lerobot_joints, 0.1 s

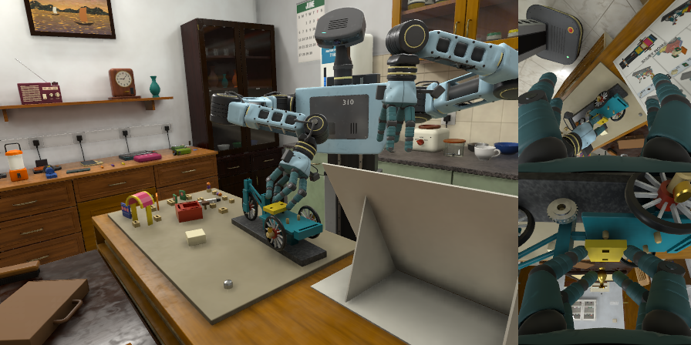R joints 96 18 -102 113 56 -100 31, 476 -62 131, 58 -30 -76, 45 89 0, 42, tips 19 -28 131, 19 31 131, -19 18 129, -19 -17 130. L joints 113 58 -88 112 -69 101 75, 415 209 280, 3 -8 -100, 95 30 0, 112, tips 19 66 131, 19 -66 131, -19 -66 131, -19 66 131. Torso joints 684. Base. Camera 1230 300 404, -85 -47 -23, -47 88 -6
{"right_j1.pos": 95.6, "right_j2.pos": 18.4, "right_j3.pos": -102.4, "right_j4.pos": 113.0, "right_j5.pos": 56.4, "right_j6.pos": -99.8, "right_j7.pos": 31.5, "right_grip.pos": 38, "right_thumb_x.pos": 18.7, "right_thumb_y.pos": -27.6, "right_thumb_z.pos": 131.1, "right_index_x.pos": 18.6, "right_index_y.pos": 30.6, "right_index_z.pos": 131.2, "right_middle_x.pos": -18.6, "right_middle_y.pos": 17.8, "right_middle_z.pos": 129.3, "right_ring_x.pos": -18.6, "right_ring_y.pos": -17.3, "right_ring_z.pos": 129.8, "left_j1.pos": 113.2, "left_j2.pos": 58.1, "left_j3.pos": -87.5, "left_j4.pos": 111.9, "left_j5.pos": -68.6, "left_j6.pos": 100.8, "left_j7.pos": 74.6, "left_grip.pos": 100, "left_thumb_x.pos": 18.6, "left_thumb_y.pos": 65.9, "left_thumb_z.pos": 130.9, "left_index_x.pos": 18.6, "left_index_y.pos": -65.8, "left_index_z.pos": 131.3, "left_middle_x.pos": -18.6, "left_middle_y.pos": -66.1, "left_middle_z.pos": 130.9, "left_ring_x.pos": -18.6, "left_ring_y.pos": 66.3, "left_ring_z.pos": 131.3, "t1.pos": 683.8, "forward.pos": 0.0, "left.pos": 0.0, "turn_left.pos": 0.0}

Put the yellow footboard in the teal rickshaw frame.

{"right_j1.pos": 95.5, "right_j2.pos": 17.4, "right_j3.pos": -103.1, "right_j4.pos": 113.1, "right_j5.pos": 55.5, "right_j6.pos": -100.9, "right_j7.pos": 33.0, "right_grip.pos": 24, "right_thumb_x.pos": 18.7, "right_thumb_y.pos": -22.1, "right_thumb_z.pos": 130.0, "right_index_x.pos": 21.6, "right_index_y.pos": 21.2, "right_index_z.pos": 129.4, "right_middle_x.pos": -18.6, "right_middle_y.pos": 17.9, "right_middle_z.pos": 129.2, "right_ring_x.pos": -18.6, "right_ring_y.pos": -17.4, "right_ring_z.pos": 129.3, "left_j1.pos": 113.2, "left_j2.pos": 58.1, "left_j3.pos": -87.5, "left_j4.pos": 111.9, "left_j5.pos": -68.6, "left_j6.pos": 100.8, "left_j7.pos": 74.5, "left_grip.pos": 100, "left_thumb_x.pos": 18.6, "left_thumb_y.pos": 66.0, "left_thumb_z.pos": 130.8, "left_index_x.pos": 18.6, "left_index_y.pos": -65.9, "left_index_z.pos": 131.2, "left_middle_x.pos": -18.6, "left_middle_y.pos": -66.2, "left_middle_z.pos": 130.7, "left_ring_x.pos": -18.6, "left_ring_y.pos": 66.4, "left_ring_z.pos": 131.3, "t1.pos": 683.7, "forward.pos": 0.0, "left.pos": 0.0, "turn_left.pos": 0.0}
